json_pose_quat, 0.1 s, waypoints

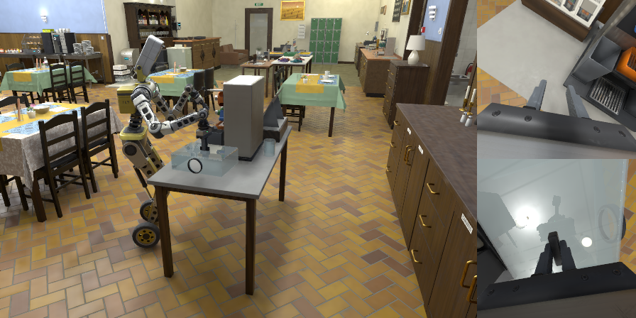R 443 -495 165, 1 -3 -100, -49 -87 2, 16. L 482 219 236, 64 0 -77, -1 -100 0, 39. Base. Camera 425 -2385 856, 11 92 -38, 99 -12 0
{"right": {"position": [0.443, -0.495, 0.165], "rotation": [0.015, 0.967, -0.256, 0.012], "gripper": 0.016}, "left": {"position": [0.482, 0.219, 0.236], "rotation": [0.001, 0.940, -0.003, 0.341], "gripper": 0.039}, "base": [0.000, 0.000, 0.000]}

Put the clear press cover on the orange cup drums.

{"right": {"position": [0.433, -0.494, 0.215], "rotation": [0.186, 0.967, -0.140, 0.105], "gripper": 0.000}, "left": {"position": [0.483, 0.219, 0.235], "rotation": [0.001, 0.939, -0.004, 0.344]}}
